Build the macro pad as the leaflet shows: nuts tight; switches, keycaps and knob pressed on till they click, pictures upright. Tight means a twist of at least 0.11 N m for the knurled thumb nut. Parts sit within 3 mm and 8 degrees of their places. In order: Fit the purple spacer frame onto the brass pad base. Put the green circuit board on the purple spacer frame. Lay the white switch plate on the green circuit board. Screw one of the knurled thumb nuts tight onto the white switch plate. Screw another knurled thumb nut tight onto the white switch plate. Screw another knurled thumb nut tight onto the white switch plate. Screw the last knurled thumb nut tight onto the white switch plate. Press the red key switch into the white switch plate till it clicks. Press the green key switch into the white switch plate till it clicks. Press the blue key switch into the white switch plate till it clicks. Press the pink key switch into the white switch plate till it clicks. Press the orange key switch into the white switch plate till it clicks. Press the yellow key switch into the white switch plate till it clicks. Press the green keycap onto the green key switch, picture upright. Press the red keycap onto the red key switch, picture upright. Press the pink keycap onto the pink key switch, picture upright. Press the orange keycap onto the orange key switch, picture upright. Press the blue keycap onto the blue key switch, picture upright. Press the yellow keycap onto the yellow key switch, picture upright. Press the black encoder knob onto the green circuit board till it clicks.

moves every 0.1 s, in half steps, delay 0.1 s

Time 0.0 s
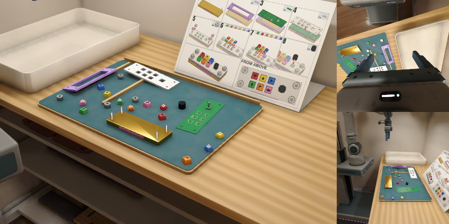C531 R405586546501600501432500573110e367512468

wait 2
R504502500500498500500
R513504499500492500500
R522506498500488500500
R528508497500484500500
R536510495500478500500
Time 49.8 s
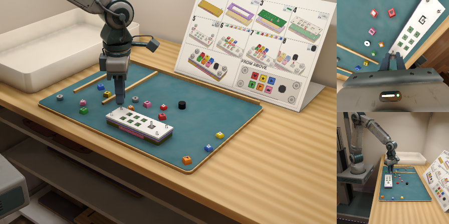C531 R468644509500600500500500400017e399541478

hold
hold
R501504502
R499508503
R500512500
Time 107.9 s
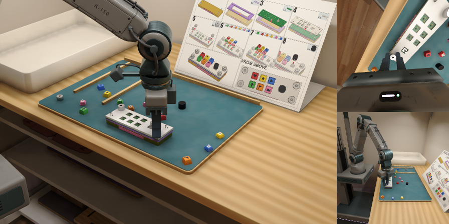C531 R491650479500600500508500600017e415548482

R503498498497628499500
R503498498499628498500
R503498498499628498500
R502498499499628498500
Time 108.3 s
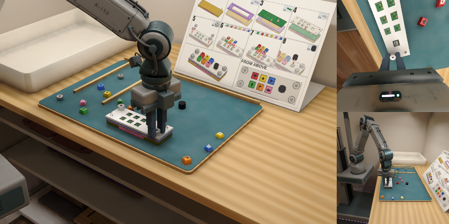C531 R491650480500600500583500556017e415549488

R502498499497628499500
R502498499499628498500
R502498499499628498500
R501498497500628500500
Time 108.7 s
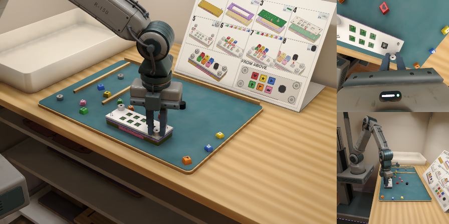C531 R491650480500600500596500471017e415550494

R501498497498628501500
R501498497498620501500
R501498497497578499500
R502498499499532498500
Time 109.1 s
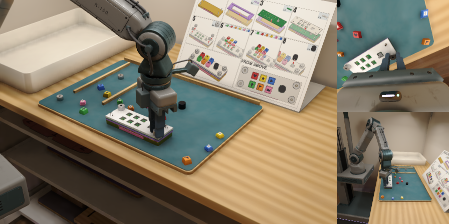C531 R491650480500600501538501408017e415553502

hold
hold
R502498499500452500510
R502498499500406500507
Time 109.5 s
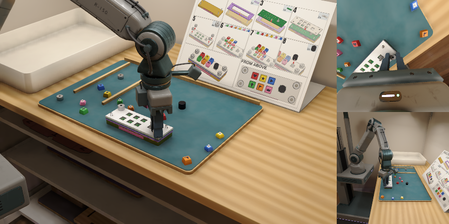C531 R491650480500600500524500403017e415554503

R499500498500382500500
R498500501500382500500
R498500501501382502500
R500500500501382502500
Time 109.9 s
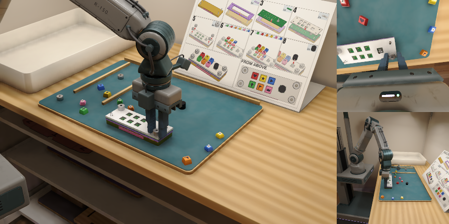C531 R491650479500600500582500443024e415551496

R500500500502382499500
R500500500502382499500
R500500500500382500500
R500500500501382502500
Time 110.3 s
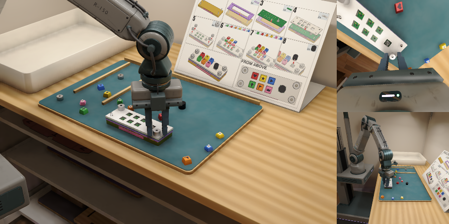C531 R491650479500600500597500522024e415549490

R500500500501382502500
R500500500500382500500
R500500500502382499500
R498500501502382499500
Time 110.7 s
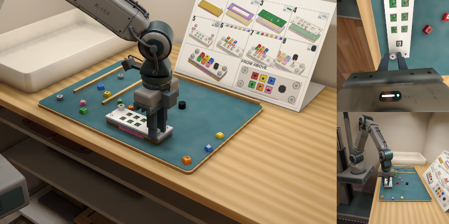C531 R492650479500600500549500587024e415548485

R500500500501382502500
R500500500500382500500
R500500500500382500500
R500500500500382500500
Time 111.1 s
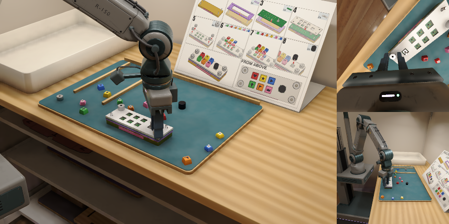C531 R491650479500600500469500595024e415548480

R498500501500382500500
R500500500501382502500
R500500500503382501500
R501500502502390499500
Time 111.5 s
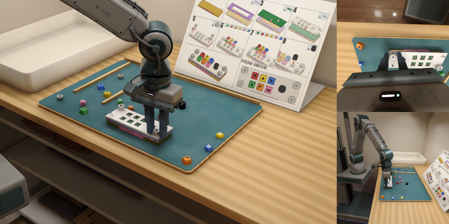C531 R491650479500600500409500541024e415548476

R500500500502428499500
R500500500500470500500
R500500500
hold
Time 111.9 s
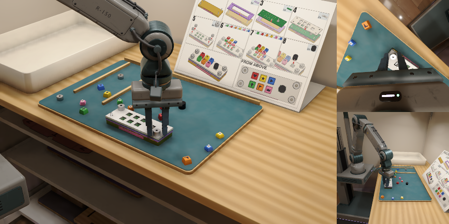C531 R491650479500600500401500489024e416548473

hold
hold
R500500500500548500483
R500500500498596501500
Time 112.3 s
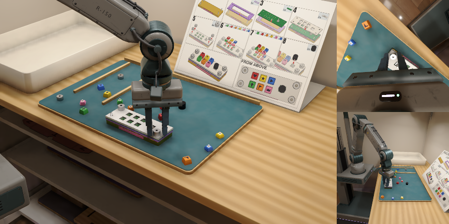C531 R491650479500600500401500490024e416548473

R500500500497622499500
R500500500497624499500
R500500500499624498500
R500500500500622500500
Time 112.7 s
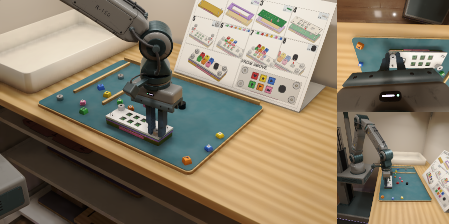C531 R491650479500600500420500560017e415548477

R500500500500622500500
R500500500498624501500
R500500500498624501500
R502500499498622501500
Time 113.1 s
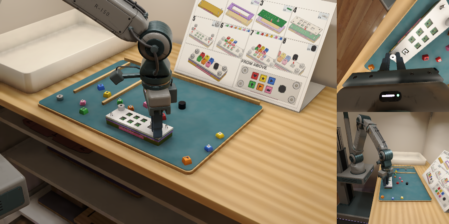C531 R491650479500600500494500600017e415548481

R502500499499622498500
R502500499497624499500
R502500499497624499500
R502500499497624499500
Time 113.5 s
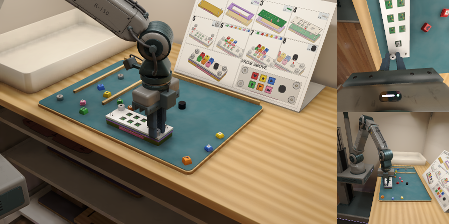C531 R491650479500600500572500570017e415549486

R502500499499622498500
R502500499499618498500
R502500499500596500500
R501500502500568500500
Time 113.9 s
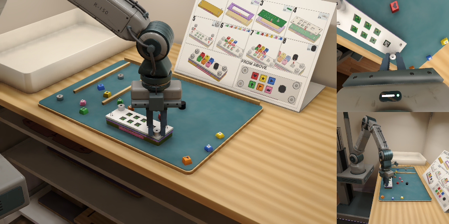C531 R491650479500600500600500493017e415550492

R503500501500534500500
hold
R502500499500502500500
hold
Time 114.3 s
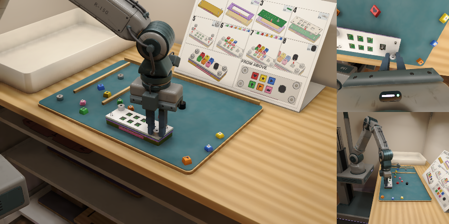C531 R491650479500600500593500463017e415551495

R502500499499500498510
hold
R500500500500500500500
hold
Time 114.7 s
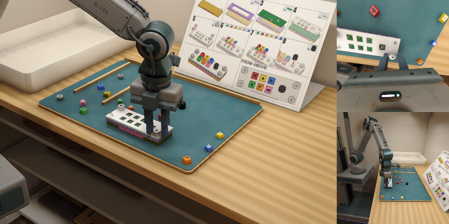C531 R491650479500600500593500463027e415551495

R500498500
R500484500
R497470502500496500500
R478460518500480500500
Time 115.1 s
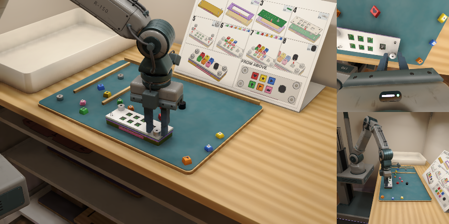C531 R491648479500600500593500463027e415550494

R452462537500460500500
R427476557500438500500
R411490566500424500500
R404500573501416502500
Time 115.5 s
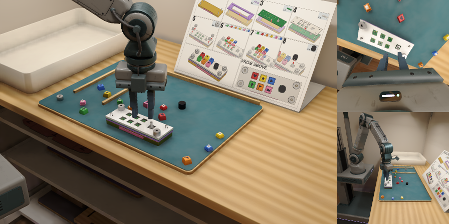C531 R481642488500600500600500494027e404545491

R402500574501416502500
R404500573501416502500
R404498573500416500500
R404500573500416500500
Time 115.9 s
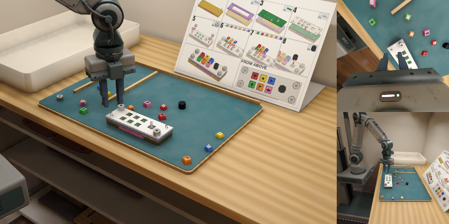C531 R461642503500600500586500551027e390539484

R404500573501418502500
R404500573501418502500
R405500572501418502500
R407504571501418502500
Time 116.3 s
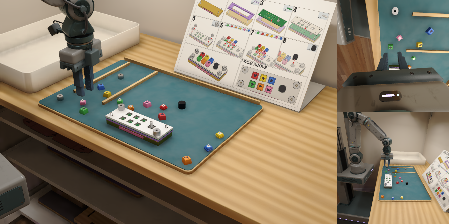C531 R442642518501600500543500590027e380537477

R412512568501422502500
R426526555501438502500
R447538540500456500500
R471536522500474500500
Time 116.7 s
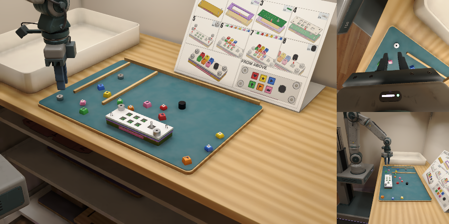C531 R425646531500600500495500600027e377537477

R487524510
R497514502501498502500
R500510500
hold
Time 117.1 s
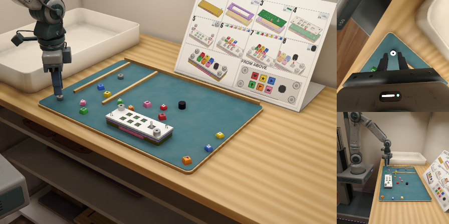C531 R422651533500600500486500599027e378537480

R500500500500500500500
hold
hold
R500512500
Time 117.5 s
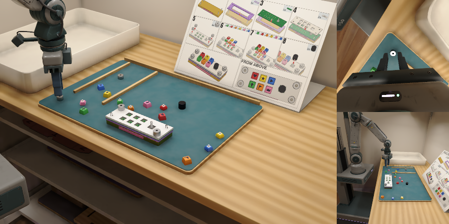C531 R422651533500600500486500599027e378537481

R501522502
R501524502
R500518500
R499512498
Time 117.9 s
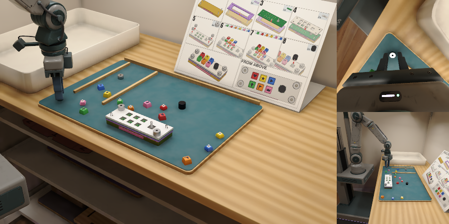C531 R423655534500600500486500599027e380538483

R500508500
R500504500
R500502500
hold
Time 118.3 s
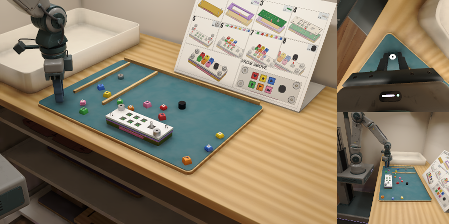C531 R422656533500600500486500599027e380538485

hold
R500500500500500500487
hold
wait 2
R502492499500498500496
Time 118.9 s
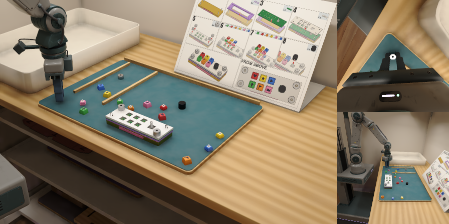C531 R423656534500600500486500599017e380538485

R503478498500494500500
R519458489500480500500
R541440476500458500500
R567438460500432500500
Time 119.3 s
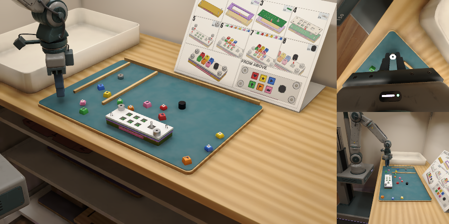C531 R425651532500600500477500597017e379538482

R585452450500412500500
R595472444500400500500
R598488442498396501500
R599498440498394501500
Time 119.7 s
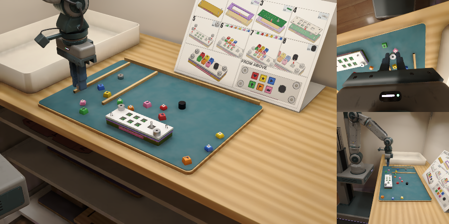C531 R442642521500600501425500566017e379537478

R599500440500394500500
R599500440502394499500
R599500440502394499500
R600502441500392500500e561518529
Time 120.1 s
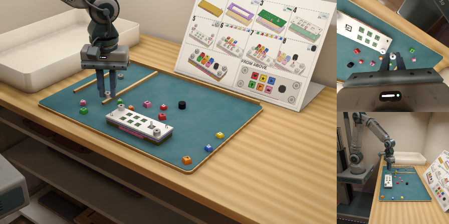C531 R462641509500600500400500498017e389539484

R602500440500392500500
R600500441502394499500
R597500441502396499500
R587502447502404499500
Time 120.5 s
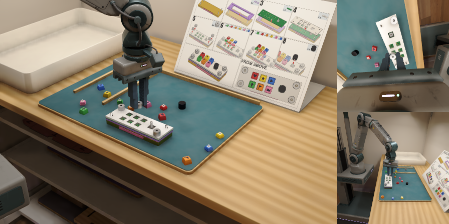C531 R482642496499600500428500431017e402544488

R576502455499418498500
R553504469499442498500
R531508482502466499500
R512510493502484499500
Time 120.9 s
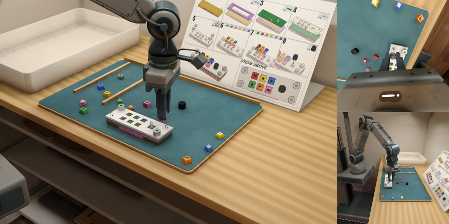C531 R496642488500600499471499404017e415548486

R505508497500492500500
R503504498
hold
hold
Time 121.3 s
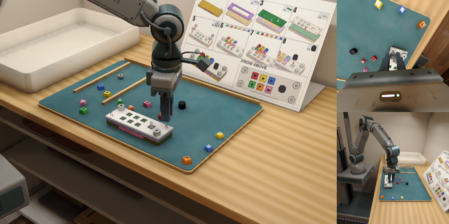C531 R497644487500600500476500403017e417550485

hold
R499502498
R498504497
R498508497
R499510498
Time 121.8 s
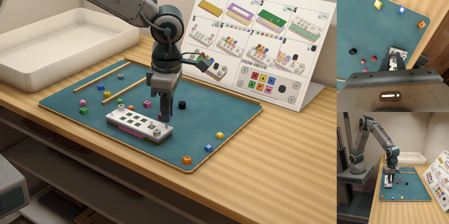C531 R497644487500600500476500403017e417550485

R500512500
R500512500
R500514500
R500514500
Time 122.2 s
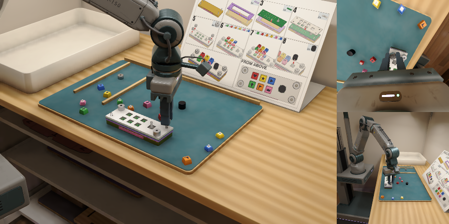C531 R497646486500600500476500403017e418550485

R500512500
R500510500
R499510498
hold
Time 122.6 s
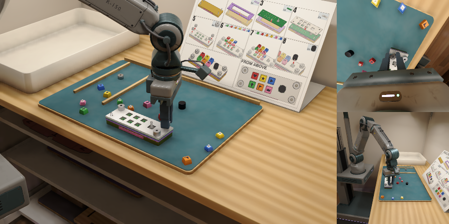C531 R497649487500600500476500403017e419551485

hold
R501502497500550500500
R502502499499598498500e498506529
R502502499497624499500
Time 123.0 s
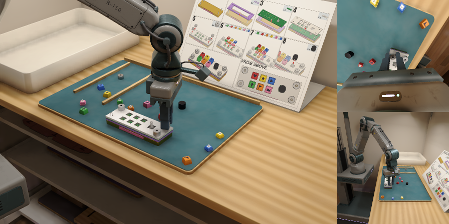C531 R497649487500600500466500406017e419551486

R502502499497626499500
R502502499500628500500
R502502499499628498500
R503502498499626498500e499510538
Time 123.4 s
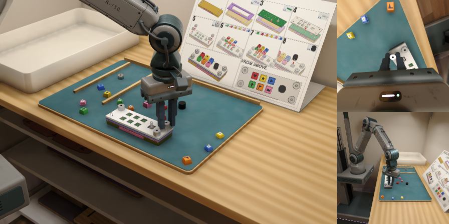C531 R497649487500600500406500466017e418552492

R503502498497626499500
R503502498499628498500
R503502498499628498500
R505502497499628498500e501518541
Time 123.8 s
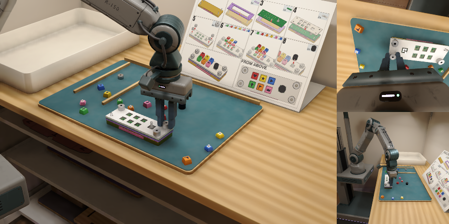C531 R497649487500600500414500550017e418554499

R505502497499626498500
R504502495499626498500
R504500495499628498500e504524546
R504500495497628499500
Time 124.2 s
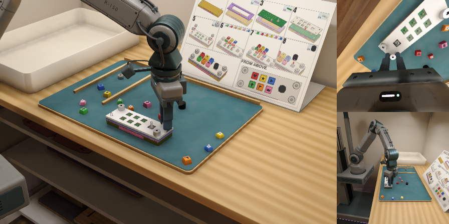C531 R497649487500600501483499599017e418557507

R504500495497628499500
R504500495497628499500
R503500494498628497500e505534548
R503500494496626498500
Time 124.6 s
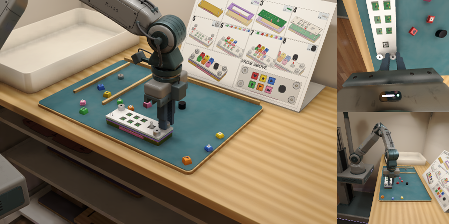C531 R497649487499600501566500575017e419563516

R501500495497626499500
R502500496499628498500e509544543
R502500496499628498500
R502498496499628498500
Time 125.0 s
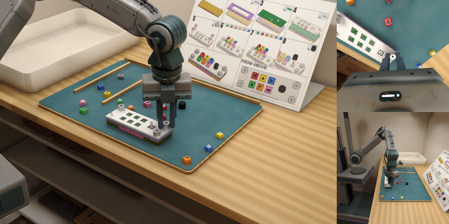C531 R497650487500600501600500498017e420570525

R502498496499628498500e511546538
R502498496497628499500
R503498498497618499500
R503498498499578498500
